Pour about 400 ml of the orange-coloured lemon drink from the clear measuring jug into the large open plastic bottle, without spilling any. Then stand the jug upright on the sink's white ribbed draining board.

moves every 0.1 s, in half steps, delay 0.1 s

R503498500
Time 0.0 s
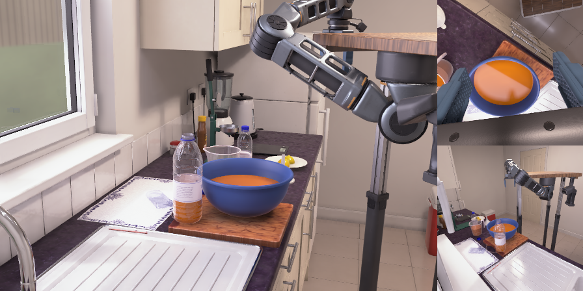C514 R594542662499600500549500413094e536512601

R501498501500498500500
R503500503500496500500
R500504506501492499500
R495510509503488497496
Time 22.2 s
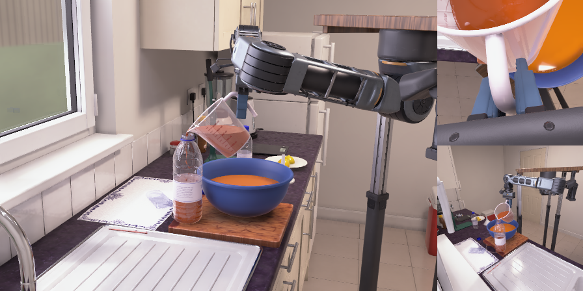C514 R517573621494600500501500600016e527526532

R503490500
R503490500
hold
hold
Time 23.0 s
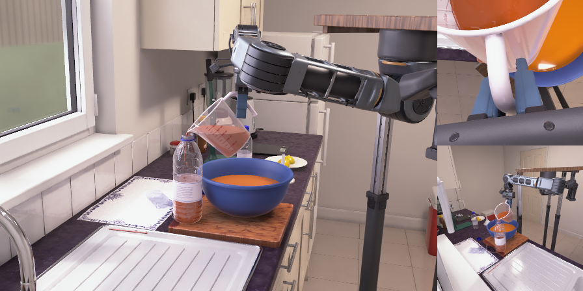C514 R517573621496600500501500600016e527526532

R501490501
hold
hold
R501492499
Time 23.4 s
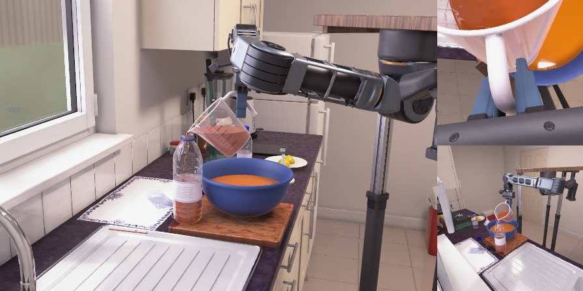C514 R517572621497600500501500600016e527526533

hold
R501490499500500500500
hold
R501492501
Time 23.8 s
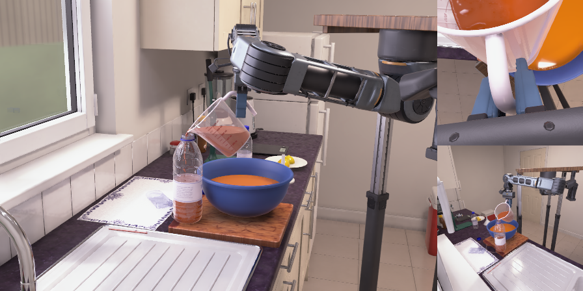C514 R517572621498600500501500600016e527526532

hold
hold
R503490500
hold
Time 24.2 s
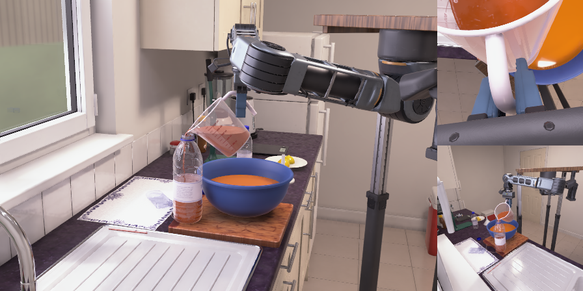C514 R517572621498600500501500600016e527526533

hold
R501492501500500500500
hold
hold
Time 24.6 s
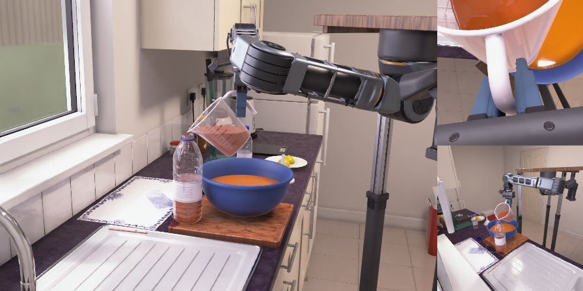C514 R517572621499600500501500600016e527526533

R503490500
hold
hold
hold
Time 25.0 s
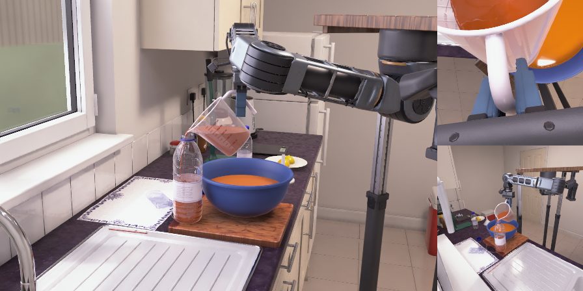C514 R517571621499600500501500600016e527526533

hold
R501490501
R500490500500500500500
hold
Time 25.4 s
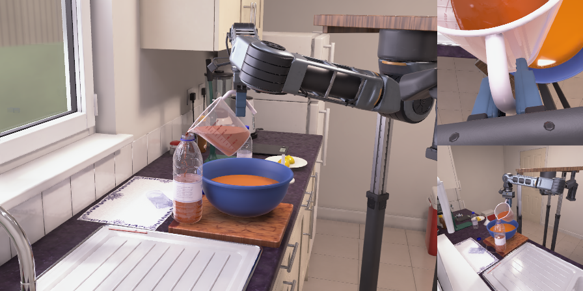C514 R517571621499600500501500600016e527526533

hold
R503492500
hold
hold
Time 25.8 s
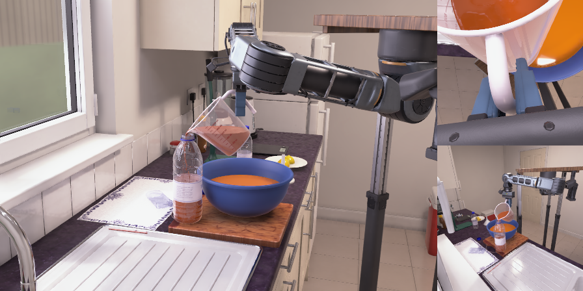C514 R516571621500600500501500600016e527526533

R501490501
R501490501500500500500
hold
hold
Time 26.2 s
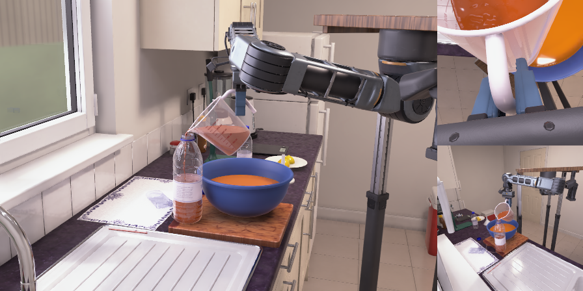C514 R516571621501600500501500600016e527526533

R503492500
hold
hold
hold
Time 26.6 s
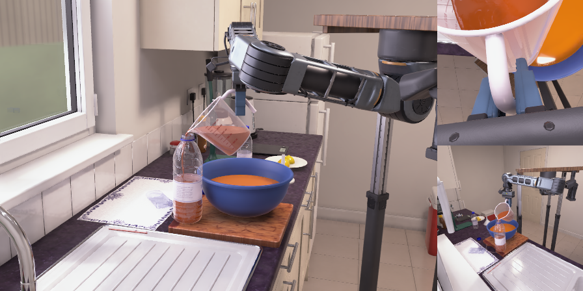C514 R516571621501600500501500600016e527526533

R501490501
R501490501500500500500
hold
R503492500
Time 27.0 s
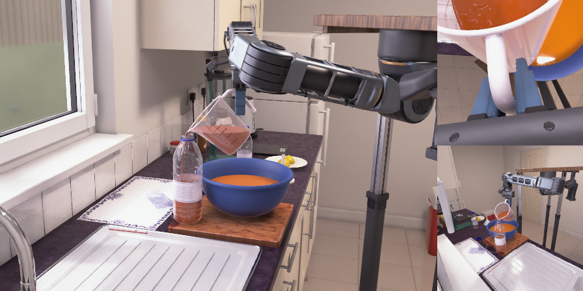C514 R516570621502600500501500600016e526526533

hold
hold
hold
R501492499
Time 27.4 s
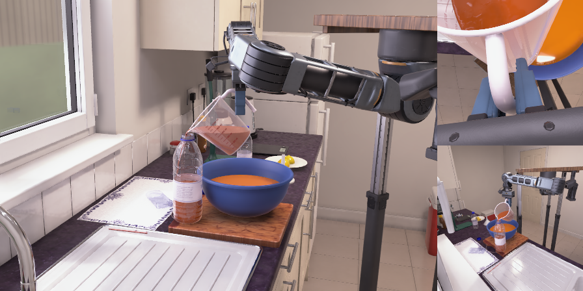C514 R516570621502600500501500600016e527526533

R500490500500500500500
hold
hold
hold
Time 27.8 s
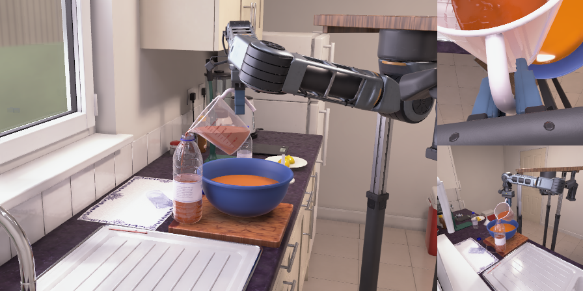C514 R516570621503600500501500600016e526526533

R503492500
hold
hold
R501492501500500500500
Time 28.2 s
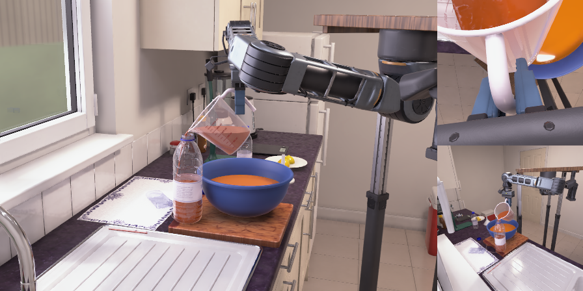C514 R516570621503600500501500600016e526526533

hold
hold
R503492500
R503490500
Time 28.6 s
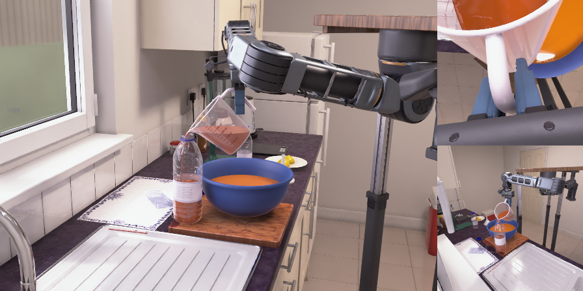C514 R516570621504600500501500600016e526526533

hold
hold
R500492500500500500500
hold
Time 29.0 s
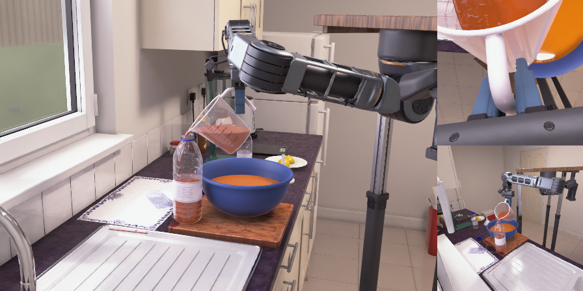C514 R516569621504600500501500600016e526525533

hold
R504492501
hold
R503492500
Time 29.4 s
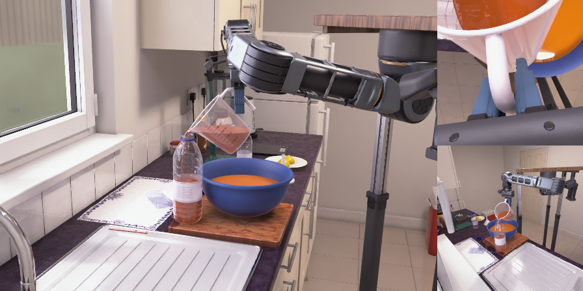C514 R516569621505600500501500600016e526525534

R501492499500500500500
hold
R501492501
hold
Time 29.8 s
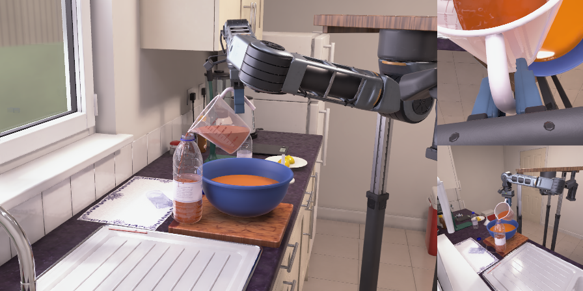C514 R516569621506600500501500600016e526526534

hold
R503492500
R503490500500500500500
hold
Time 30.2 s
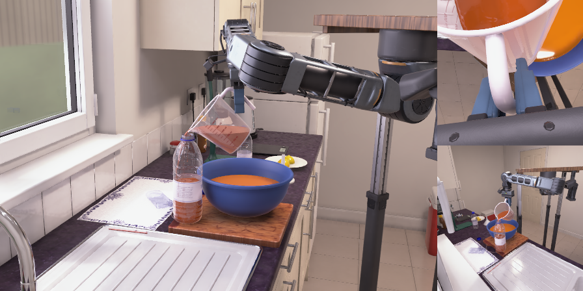C514 R516569621506600500501500600016e526525534

hold
hold
R500492500
hold
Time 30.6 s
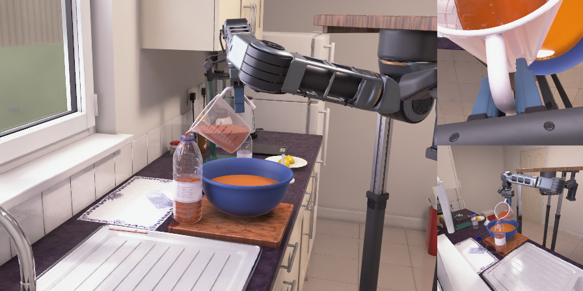C514 R516568621506600500501500600016e526525534

R503492500500500500500
hold
hold
hold
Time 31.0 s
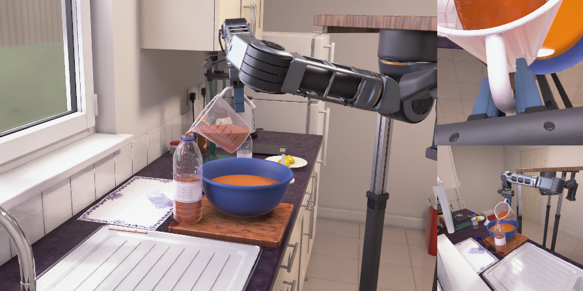C514 R516568621507600500501500600016e526526534

hold
R501492501
R501490501500500500500
R500490500
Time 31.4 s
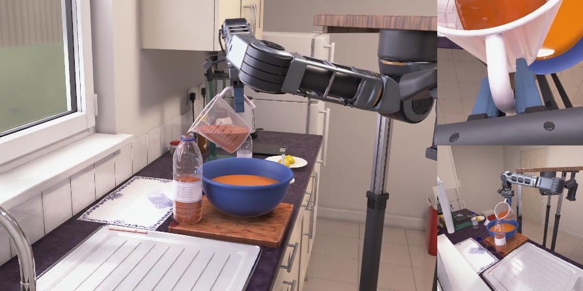C514 R516568621507600500501500600016e526525534

R500492500500500500500
hold
hold
R501492501
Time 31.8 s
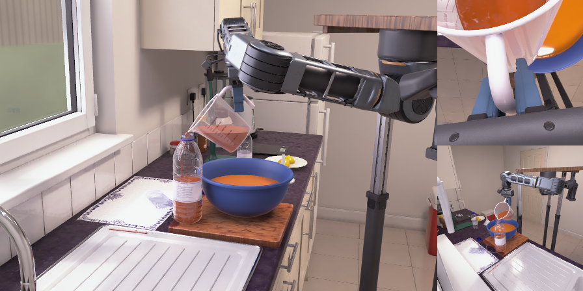C514 R516568621509600500501500600016e526526534

R501492501500500500500
R503492500
hold
hold
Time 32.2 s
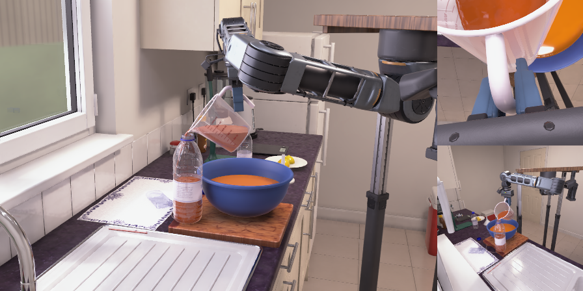C514 R516567621509600500501500600016e526526534

R501492501
R501492501500500500500
hold
R500492500
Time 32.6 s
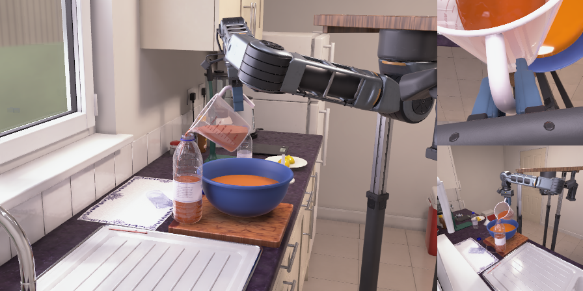C514 R515567621510599500501500600016e526526535

hold
R503492500
R503492500500500500500
hold
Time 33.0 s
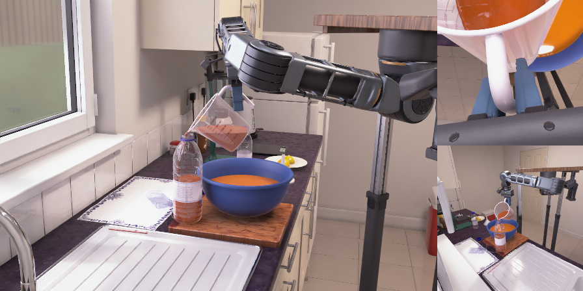C514 R515567621510599500501500600016e526525535

R501492501
hold
hold
R501492499500500500500
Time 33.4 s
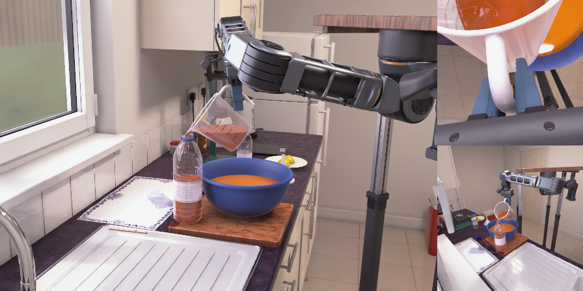C514 R515567621511599500501500600016e526525535

hold
R501492501
hold
R501492501500500500500
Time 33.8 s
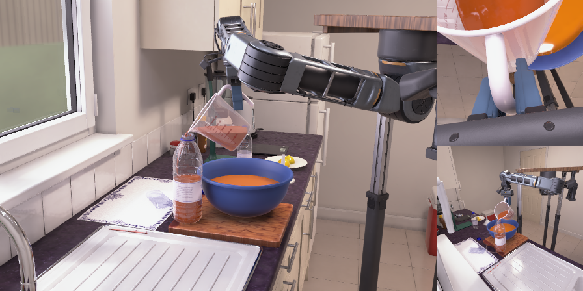C514 R515566621512599500501500600016e526525535

hold
hold
R503492500
R501492499500500500500
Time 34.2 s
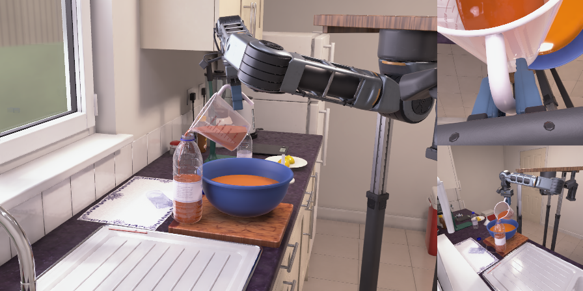C514 R515566621512599500501500600016e526526535

hold
hold
R501492501e504486498
R501492501500500500500e507476498
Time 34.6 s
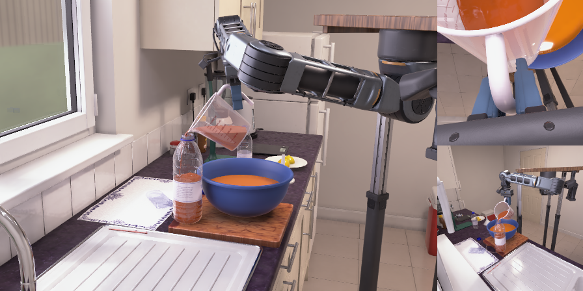C514 R515566621513599500501500600016e526526535

Re507476498
R501492499
R503492500500500500500
R501492501
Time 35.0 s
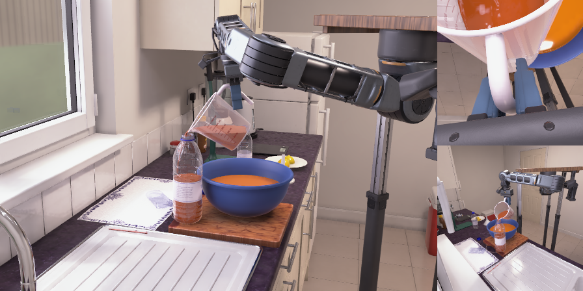C514 R515566621514599500501500600016e527522535

R501492501
hold
R503492500500500500500
hold
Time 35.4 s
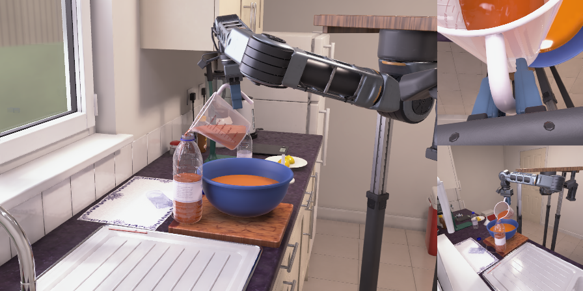C514 R515565621514599500501500600016e527522535

hold
R500492500
R500492500500500500500
hold
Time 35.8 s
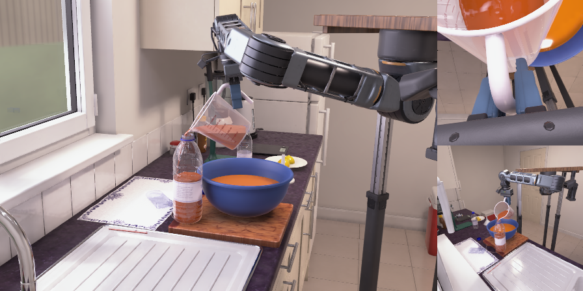C514 R514565621515599500501500600016e527522535

hold
hold
R503492500500500500500
hold
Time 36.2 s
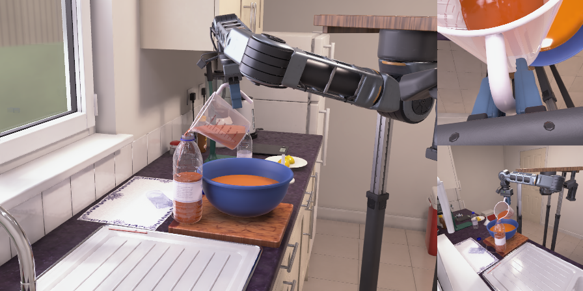C514 R514565621516599500501500600016e527522535

R500492500
R500492500500500500500
hold
hold
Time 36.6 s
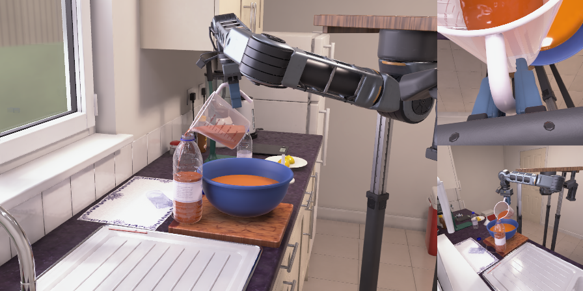C514 R514565621517599500501500600016e527522535

hold
R501492501500500500500
hold
hold
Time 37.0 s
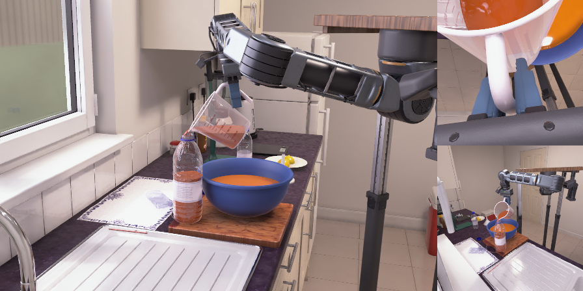C514 R514564621517598500501500600016e527522536

R503492500500500500500
hold
hold
R503498500500500503500
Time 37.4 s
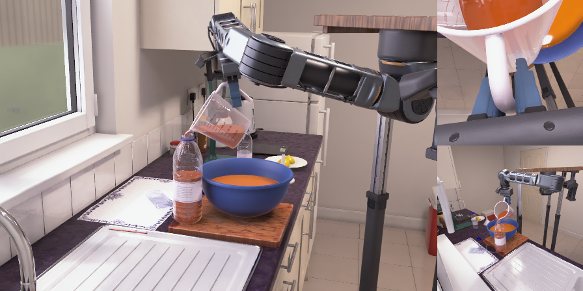C514 R514564621518598500501500600016e526522536

R506502500500500506500
R508506500501500511500
R510510501501500514500
R511514499499500516500
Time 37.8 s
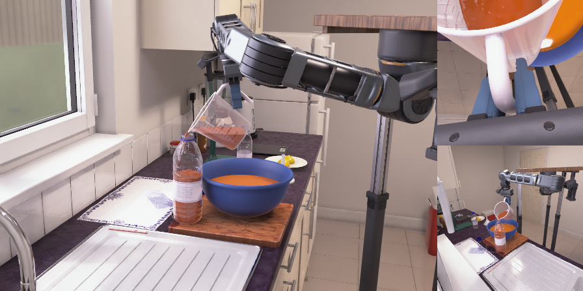C514 R515566621512599500501500600016e527522534

R511518499498498517500
R513516501499500518500
R516514501501500520500e502508489
R520514499501500523500e501510490
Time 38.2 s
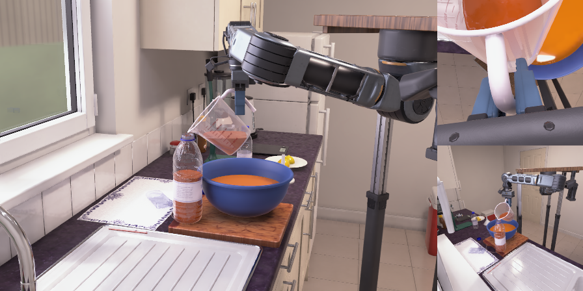C514 R517571621501600500501500600016e528521533

R524514500500500521500e503498494
R530512500501500520500e506488497
R533512500501500520500
R534510498501500517500
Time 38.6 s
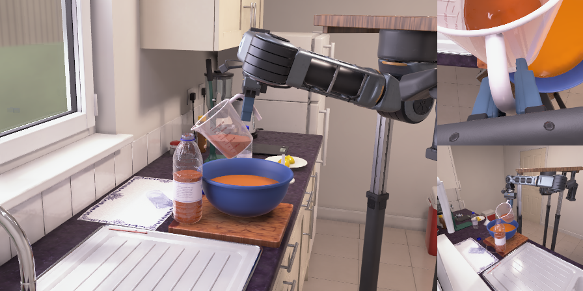C514 R521575621485599500501500600016e529521531

R533508500499500513500
R524502500499500510500
R516498501499500507500
R510496501
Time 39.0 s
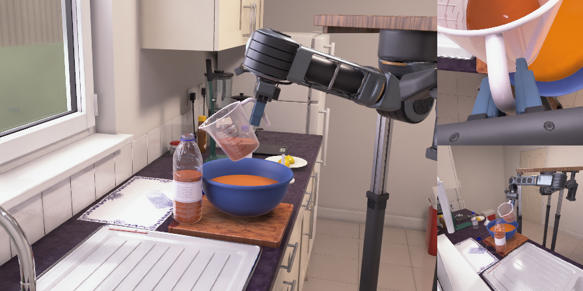C514 R527578621475597500501500600016e529519532

R506496500500500503500
hold
hold
R501494501
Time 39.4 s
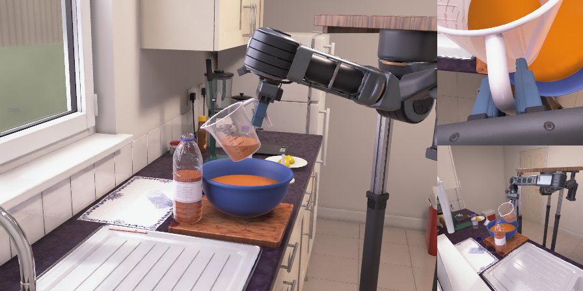C514 R528578621473596500501500600016e529518532

hold
R501494501500500503500
hold
R503494500
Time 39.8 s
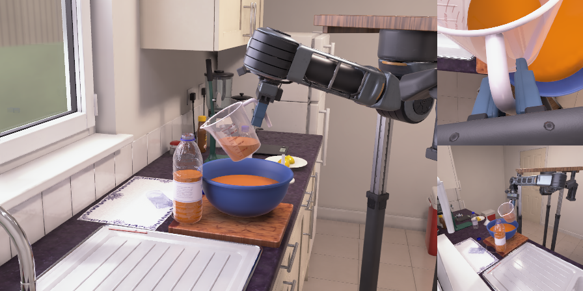C514 R528578621473596500501500600016e529518532

R501494499500500503500
R500494497500498506500
R497494497500494508500
R493494496499492510500
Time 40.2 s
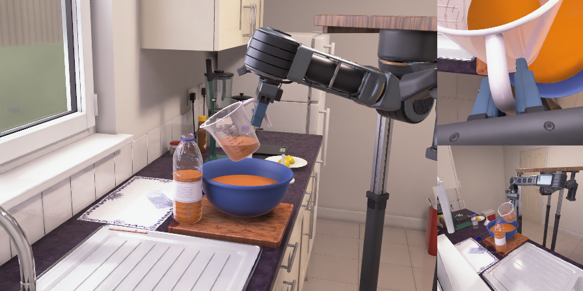C514 R528578620472596500500500600016e529518532

R488494492499490513500
R485496489499488516500
R482496487498486520500
R482494487497484521500
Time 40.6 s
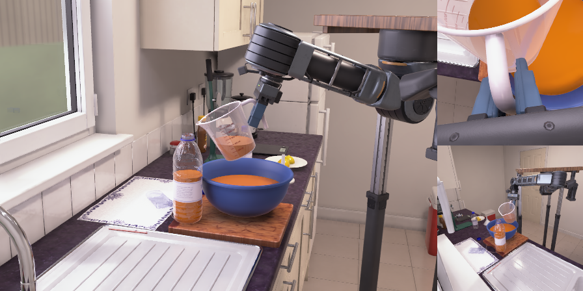C514 R524578618462592497491500600016e530515533

R481494485497482521500
R478494483497482521500
R478494483495482523500
R479494484494480522500
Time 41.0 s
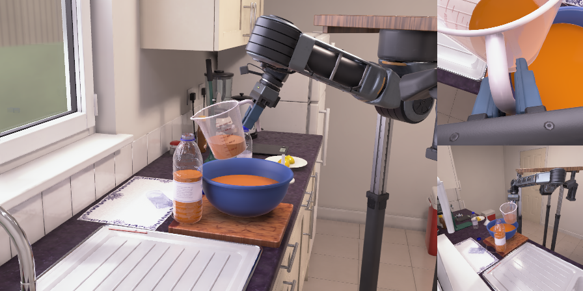C514 R520578615451586490479500598016e530512535

R479494484494482522500
R479496481493482523500
R481502480492484520500
R481508480492486517500
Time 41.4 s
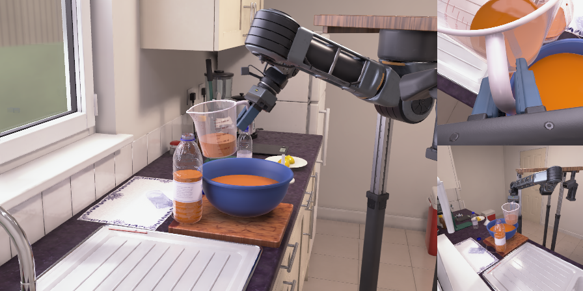C514 R514579610439575476463500593016e529508542

R480518474494488516500
R480528468495492512500
R479538464495494509500
R478546461496496507500
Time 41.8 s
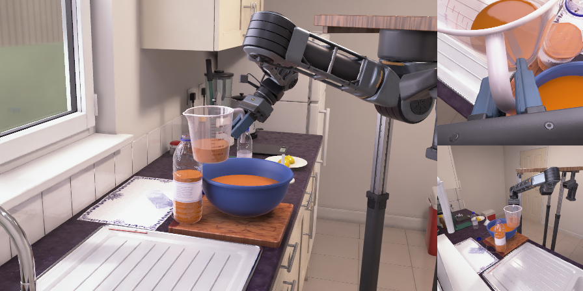C514 R509584605435569469457500590016e528511542

R478554459
R477560454
R475562453
R475564450e504534466
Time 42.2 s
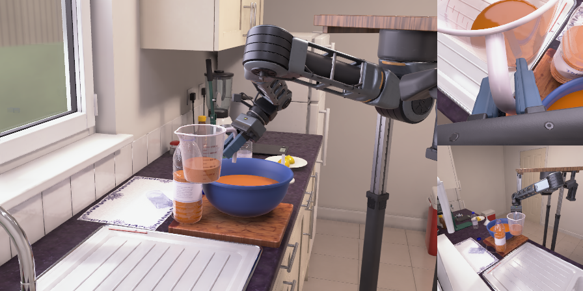C514 R502599595434567467455499589016e528521533

R475562450e506532467
R475562450e506536467
R474562452e506538467
R472560450e507538471
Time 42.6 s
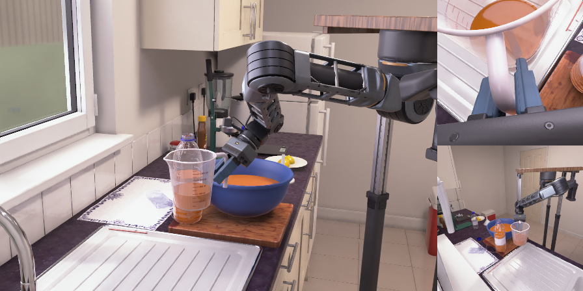C514 R497612585434567467455500589016e529527527

R472558450e509534470
R472558453e509538473
R473552456e509536476
R474548457e508532483
